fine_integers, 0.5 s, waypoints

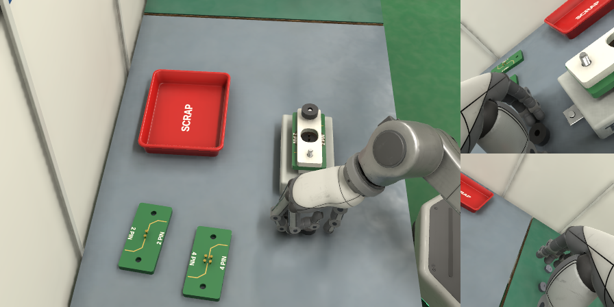R 509 -107 224, 0 0 -100, 100 0 0, 104, tips 9 -10 133, 25 112 135, 7 113 135, -11 113 131. L 552 425 16, 0 0 -100, -99 -15 0, 44, tips 14 -20 134, 25 -80 135, 6 -80 135, -11 -44 70. Camera 548 1048 883, 14 -64 -75, -98 -21 0
50860,-10661,22372,-22213,-22214,45,10370,876,-999,13306,2490,11225,13492,653,11268,13534,-1138,11308,13135,55187,42503,1585,23784,-20502,-33,4366,1355,-2004,13419,2528,-7973,13537,647,-8007,13523,-1074,-4403,7008

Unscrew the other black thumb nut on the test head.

50864,-10637,22392,-22217,-22219,41,10370,877,-994,13308,2491,11222,13493,654,11266,13535,-1140,11305,13136,55143,42555,6512,23794,-20484,-40,2938,1452,-2424,13367,2528,-7649,13553,645,-7747,13520,-1074,-4299,7113
